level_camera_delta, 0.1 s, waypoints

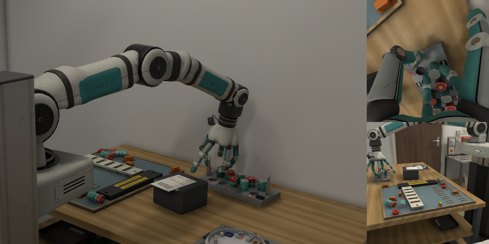R 128 586 1673, -18 98 10, 85 20 -49, 42, tips 0 -27 145, 96 -32 141, 20 23 146, -19 22 146, -96 -31 141. Base. Camera 644, 1 26 97, 100 -4 0

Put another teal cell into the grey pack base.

R500500500501500501522t500486502i515495489m504508501r496511501l486495490 B500500500
